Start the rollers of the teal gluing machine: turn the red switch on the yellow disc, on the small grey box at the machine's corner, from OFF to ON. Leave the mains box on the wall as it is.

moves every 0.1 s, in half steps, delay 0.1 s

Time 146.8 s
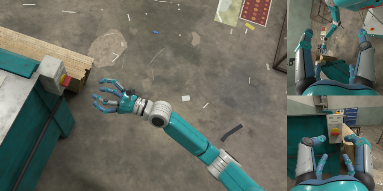C567 R481721345406499534523573564064t500461623i539500623m500539623r461500623e588746288 L477644206560559554554520418126t500573623i573500623m500427623r427500623e457658123

hold
hold
hold
hold
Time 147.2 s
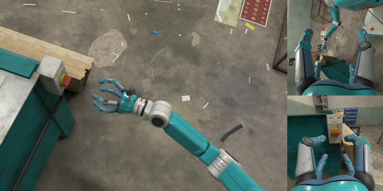C567 R481721345406499534523573564064t500461623i539500623m500539623r461500623e588746288 L477644206560559554554520418126t500573623i573500623m500427623r427500623e457658123

hold
hold
hold
hold
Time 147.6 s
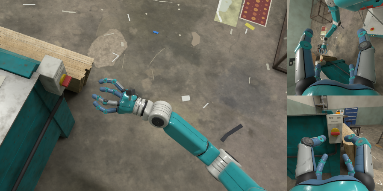C567 R481721345406499534523573564064t500461623i539500623m500539623r461500623e588746288 L477644206560559554554520418126t500573623i573500623m500427623r427500623e457658123

hold
hold
hold
hold
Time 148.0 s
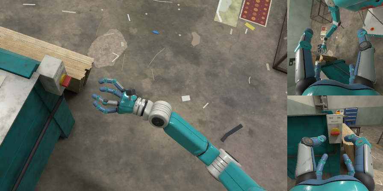C567 R481721345406499534523573564064t500461623i539500623m500539623r461500623e588746288 L477644206560559554554520418126t500573623i573500623m500427623r427500623e457658123

hold
hold
hold
hold
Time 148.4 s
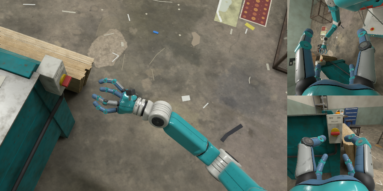C567 R481721345406499534523573564064t500461623i539500623m500539623r461500623e588746288 L477644206560559554554520418126t500573623i573500623m500427623r427500623e457658123

hold
hold
hold
hold
